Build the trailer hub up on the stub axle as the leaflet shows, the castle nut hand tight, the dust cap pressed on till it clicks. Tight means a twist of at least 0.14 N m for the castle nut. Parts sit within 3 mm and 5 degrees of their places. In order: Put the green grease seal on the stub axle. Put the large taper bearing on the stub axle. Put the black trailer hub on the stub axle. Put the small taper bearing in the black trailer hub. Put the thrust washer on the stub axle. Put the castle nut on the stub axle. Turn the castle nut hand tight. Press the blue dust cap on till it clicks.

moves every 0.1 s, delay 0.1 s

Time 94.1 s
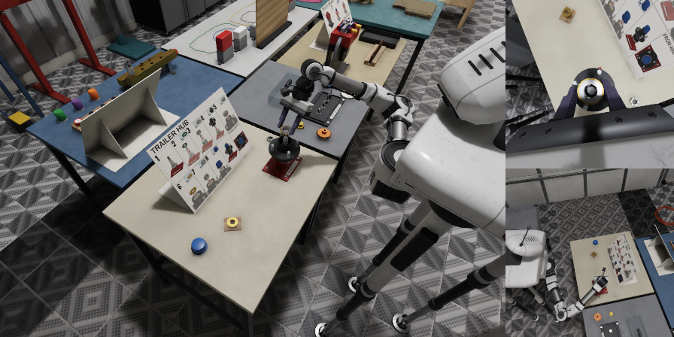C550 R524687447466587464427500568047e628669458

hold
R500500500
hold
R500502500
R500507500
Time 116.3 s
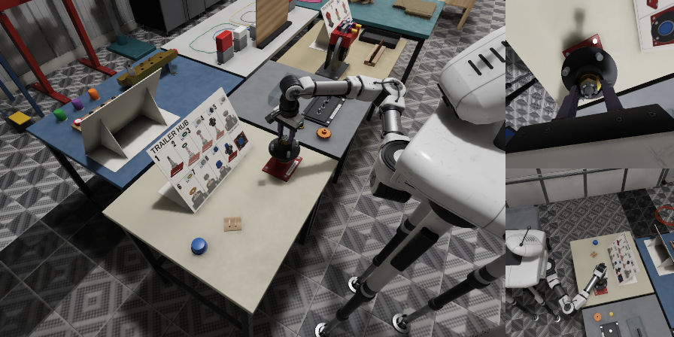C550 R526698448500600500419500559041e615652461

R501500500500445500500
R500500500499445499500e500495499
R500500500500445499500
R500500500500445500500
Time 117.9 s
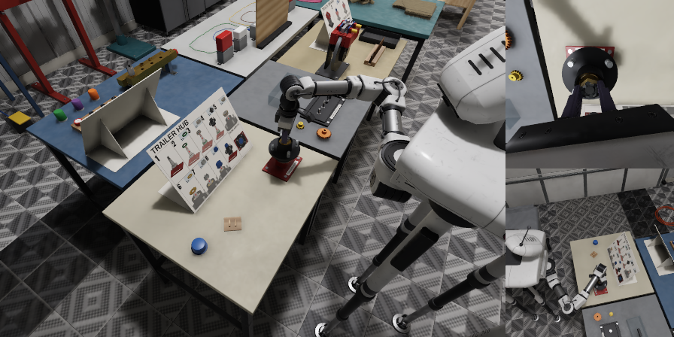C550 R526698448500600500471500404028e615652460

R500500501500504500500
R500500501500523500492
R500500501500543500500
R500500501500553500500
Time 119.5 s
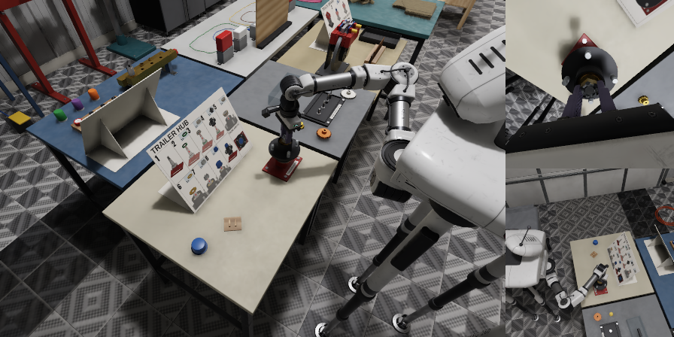C550 R526698448500600500460500592028e616636456

R499500501501555500500e499505502
R499500501501555500500e499504502
R499500501501555501500e500498499
R499500501501555501500e500500500
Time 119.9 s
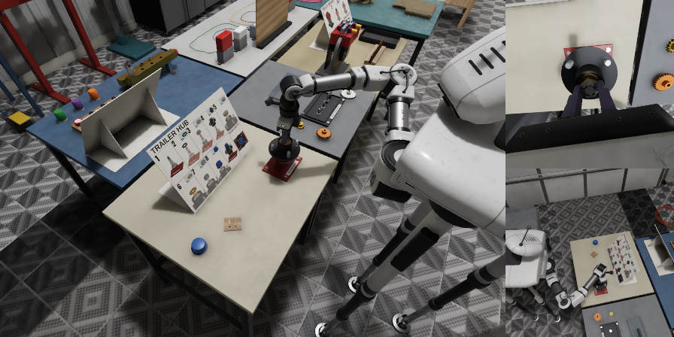C550 R526698448500600499547500588028e616637456

R499500501501555500500
R499499501501555500500e499500500
R499499501501555500500e500503501
R499499501501555500500e500500500
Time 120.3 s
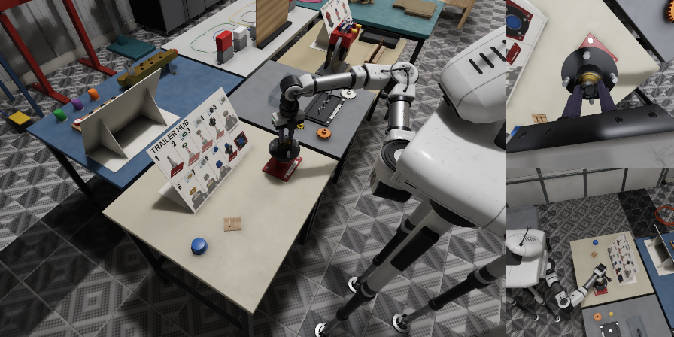C550 R526698448500600499596500527028e616636456

R499499502501555500500e499502501
R499499502501555500500
R500499501501551500500e500489496
R500499501501533500500
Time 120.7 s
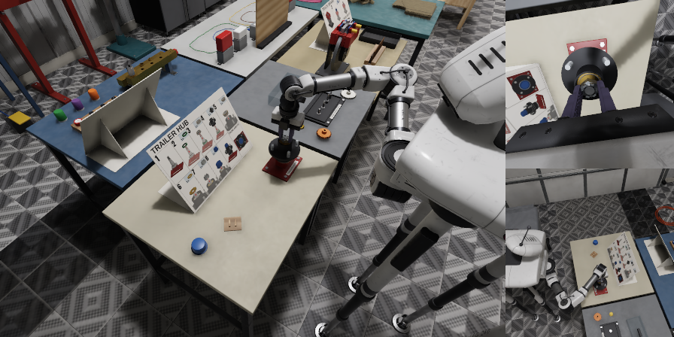C550 R526698448500600499586500449028e616636456

hold
hold
hold
R500499501501500500513
hold
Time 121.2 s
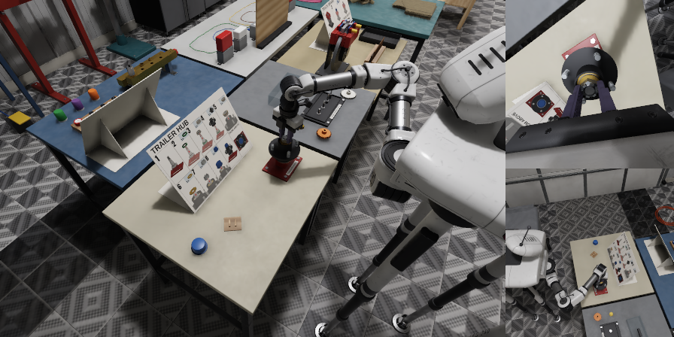C550 R526698448500600499568500427028e616634455

hold
hold
hold
hold
R500500500500488500500
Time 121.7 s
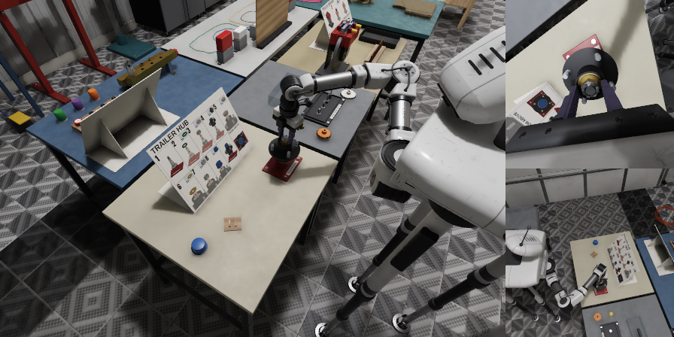C550 R526698448500600500568500426041e616634455

R500500500500466500500
R500500500500451499500
R500501500500446499500
R500500500500445500500
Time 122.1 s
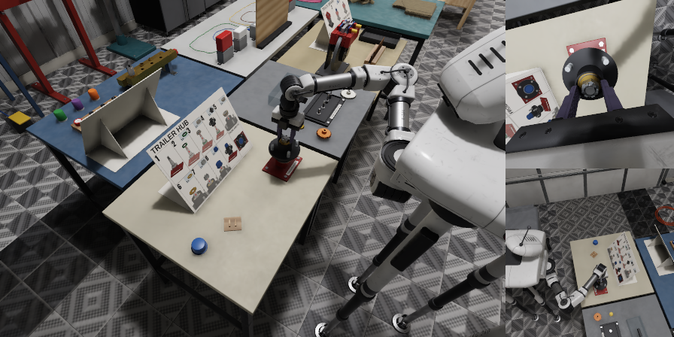C550 R526698448500600500592500460041e616638457

R500500500500445500500
R501500501500445499500e498520506
R500500500500445499500
R500500500500445500500
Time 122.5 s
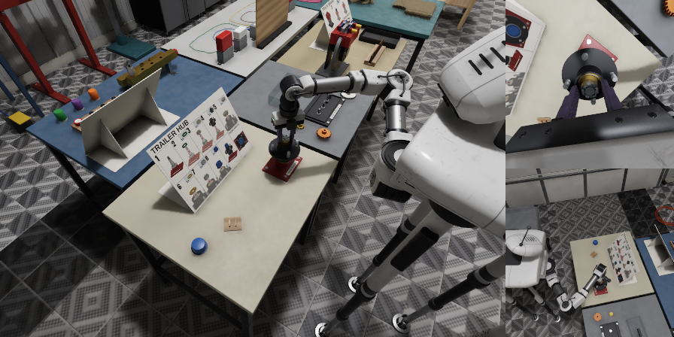C550 R526698448500600500592500539041e616645459

R500500500500445500500
R500500500500445500500
R499501500500445500500
R500501500500445499500e499499500
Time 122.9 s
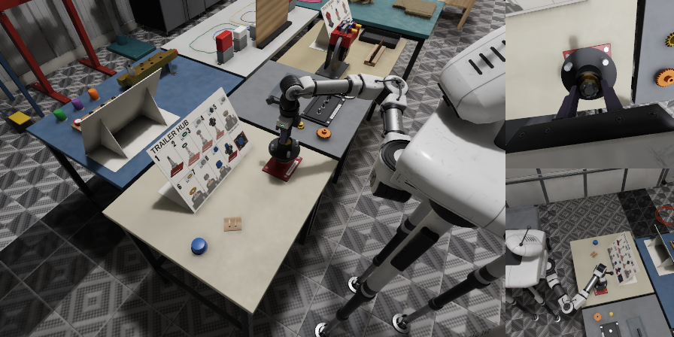C550 R526698448500600500536500593041e615651460

R500500500500445499500e500494499
R500499500500446500500
R500500500499446500500
R500500500499445499500e501497500
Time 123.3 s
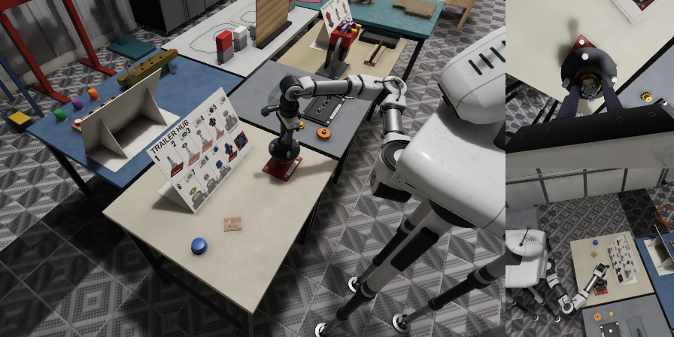C550 R526698448500600501467500594041e615652460

R500500500500445500500e501494499
R500499500500445500500
R500500500500445500500e500502500
R500501500500445500500e501493498
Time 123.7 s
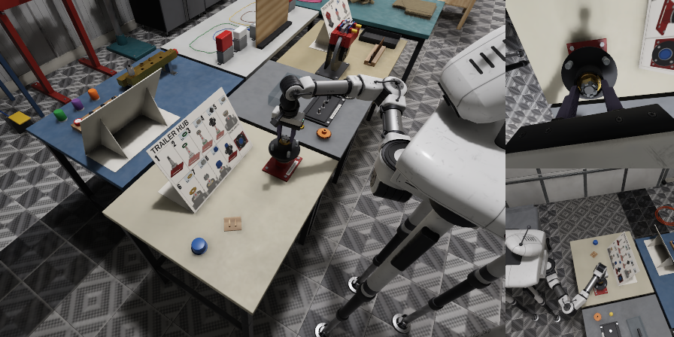C550 R526698448500600500405500532041e615652461

R501500500500445500500
R500499500500445499500
R499500500500445499500e498505502
R499501500500445500500e501494499
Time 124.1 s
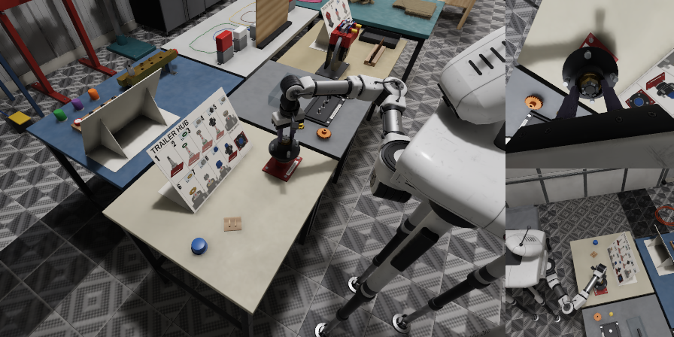C550 R526698448500600500411500454041e615653461

R501500500500445500500
R501500500500457500500
R500500500500479500500
hold
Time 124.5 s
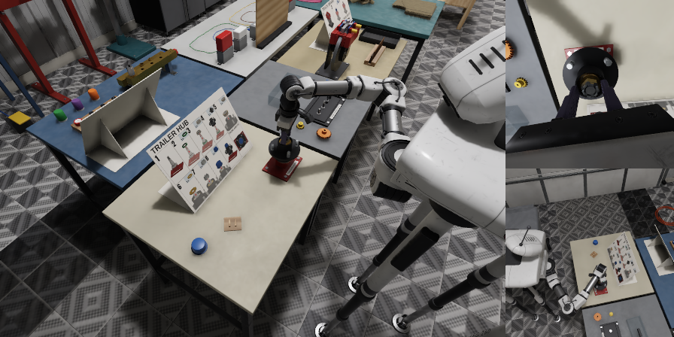C550 R526698448500600500466500406041e615653461

hold
R500500500500500500480
hold
hold
hold
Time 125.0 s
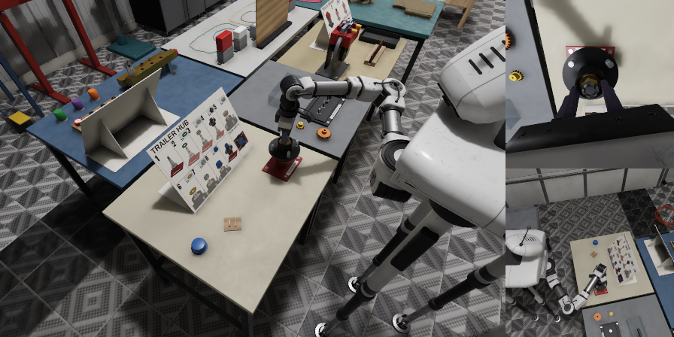C550 R526698448500600500471500404041e615654461

hold
hold
R500500501500512500500
R500500501500534500492
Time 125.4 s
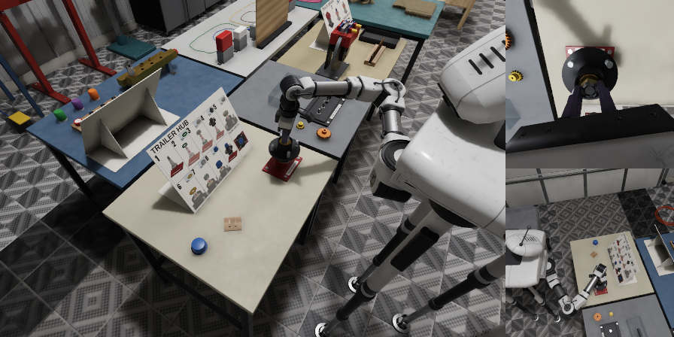C550 R526698448500600500471500404028e615654461

R500500501500550500500
R500500501500555500500
R500500501500555500500
R500500501500555500500
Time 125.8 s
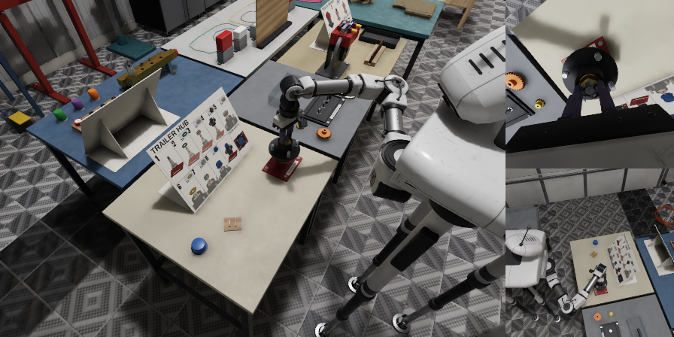C550 R526698448500600500421500439028e615649460

R500500501500556500500
R500500501500556500500
R500500501500556500500
R499500500500556500500
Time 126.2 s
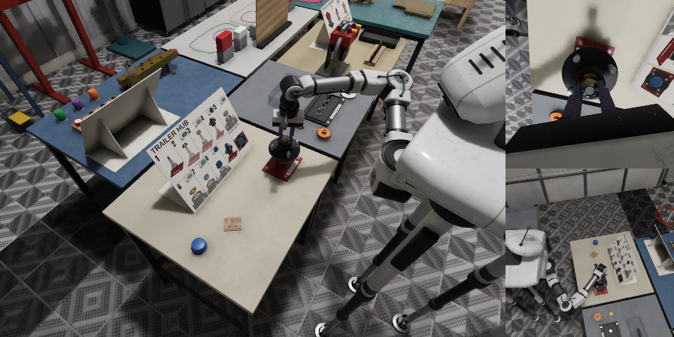C550 R526698448500600500401500514028e616643458

R499500500501556500500
R499500501501556500500e500491497
R499500501501555500500e500497499
R499499501501555501500
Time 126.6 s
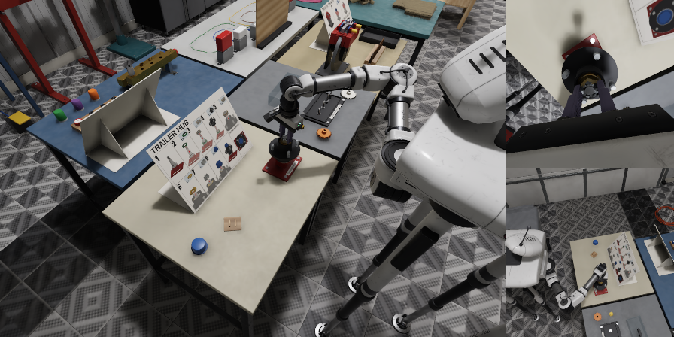C550 R526698448500600500442500581028e616637457

R499499501501556501500e500500500
R499499501501556500500
R499499501501555501500e500499500
R499499501501555501500e500503501
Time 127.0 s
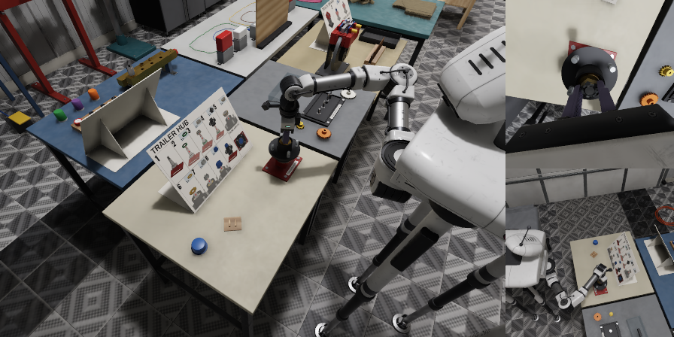C550 R526698448501600500519500598028e616636456

R499499501501555500500
R499499501501555500500e500500500
R499499501501556500500e500502501
R499499501501556500500e500500500
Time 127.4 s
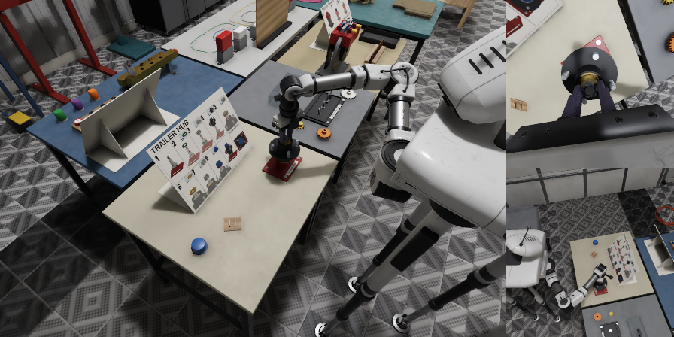C550 R526698448500600499584500555028e616636456

R499499501501555500500e500499500
R499499501501555500500e500496499
R499499501501555500500e500499500
R500499501501555500500e500500500
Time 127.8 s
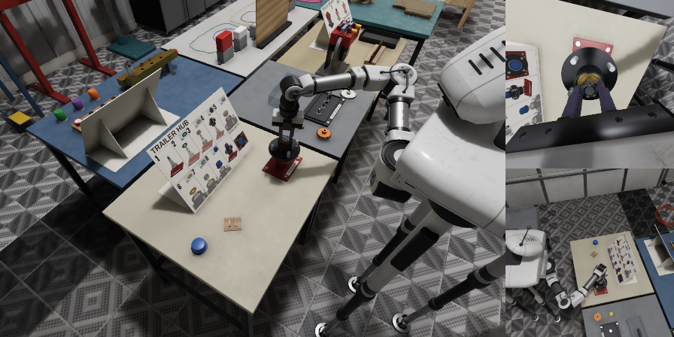C550 R526698448500600499597500477028e616637456

R500499501501543500500
R500499501501522500500
hold
hold
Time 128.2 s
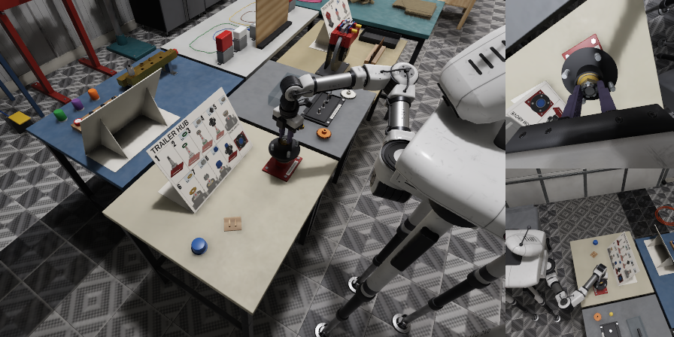C550 R526698448500600499568500427028e616636456

R500499501501499500513
hold
hold
hold
hold
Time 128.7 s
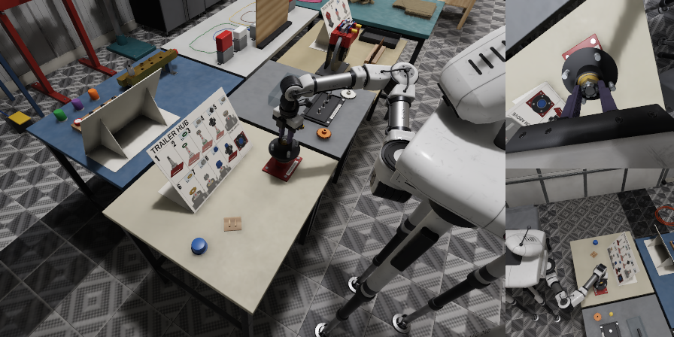C550 R526698448500600500568500427038e616636456

hold
R500500500500496500500
R500500500500478500500
R500500500500458500500
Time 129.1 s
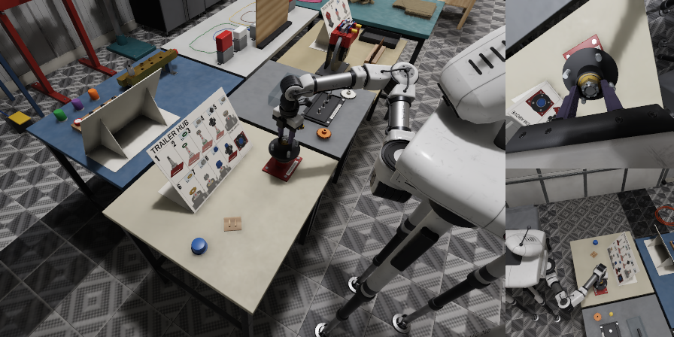C550 R526698448500600500570500428041e616636456

R500500500500447499500
R500500500500445499500e498518506
R499500500500445500500
R500500500500445500500
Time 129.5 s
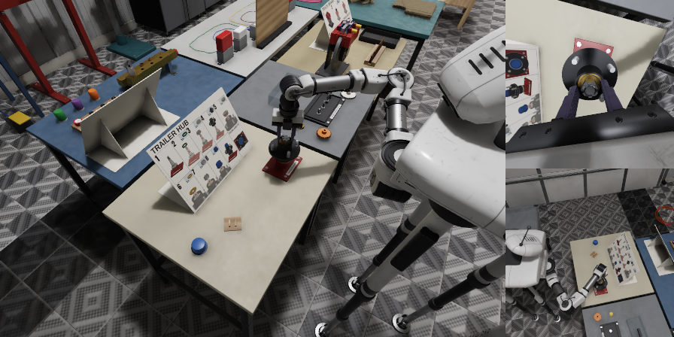C550 R526698448500600500600500500041e616642458

R500500500500445500500
R500500500500445500500
R500500500500445500500
R500500500500445499500e497517504
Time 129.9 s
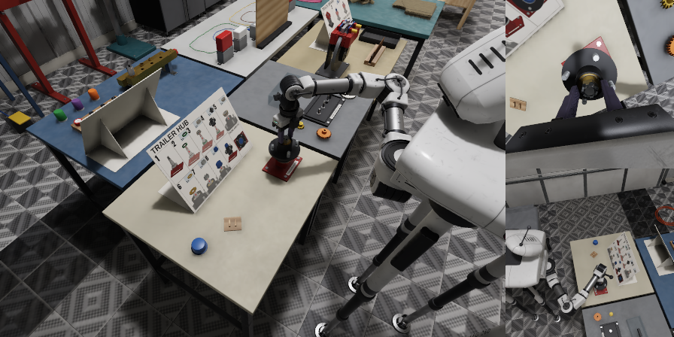C550 R526698448500600500569500572041e616648460

R500500500500446499500
R500501500500446500500e500497499
R500500500500445500500
R501499500500445500500
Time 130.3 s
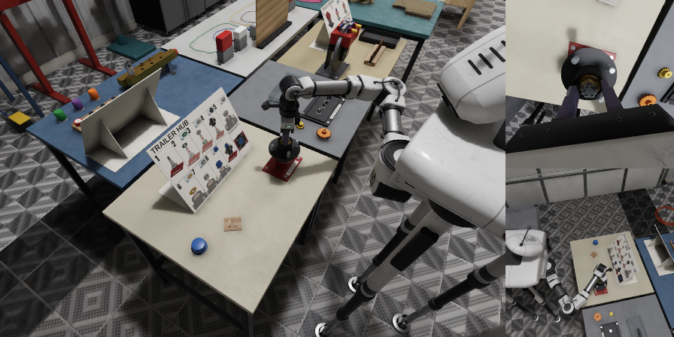C550 R526698448500600500497500600041e615652460

R500500500500445500500e499505501
R500501500500445500500e501494499
R500500500500445499500
R500500500500445499500
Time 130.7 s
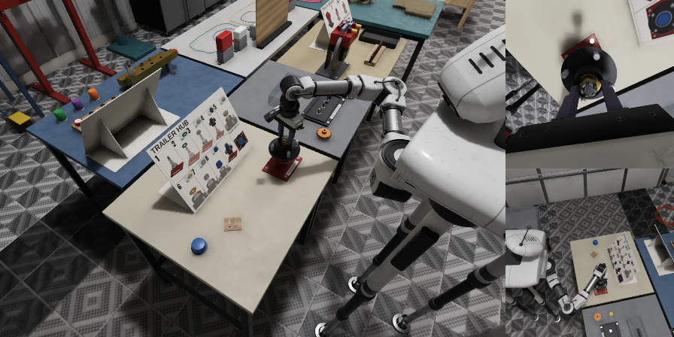C550 R526698448500600501426499567041e615652460

R499500500499445500500e500498499
R500500500500445500500e502492498
R501499500500445500500
R500500500500445499500
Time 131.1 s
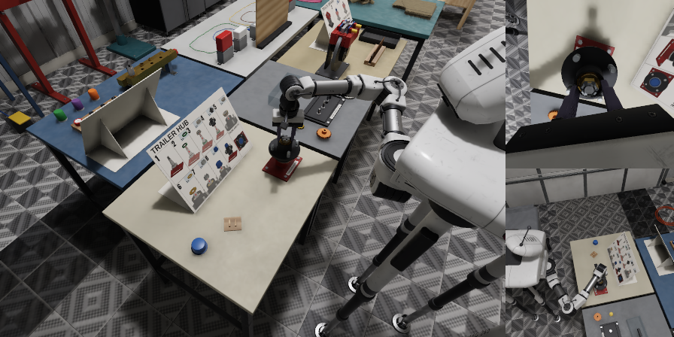C550 R526698448500600500400500492041e615651460

R499501500500445499500e500497500
R500500500500445500500e501491498
R501499500500446500500
R500500500500449500500
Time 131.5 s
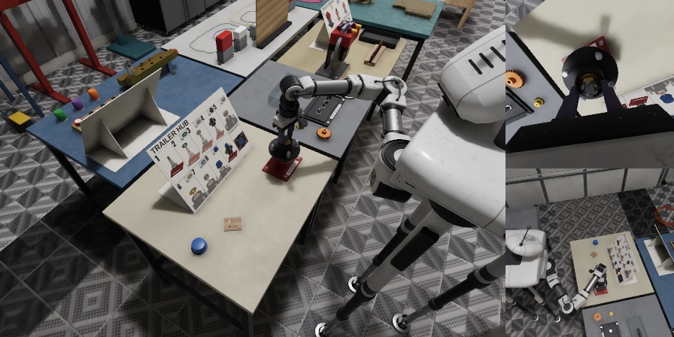C550 R526698448500600500436500423041e615651460

R499501500500467500500
hold
hold
R501500500500500499480
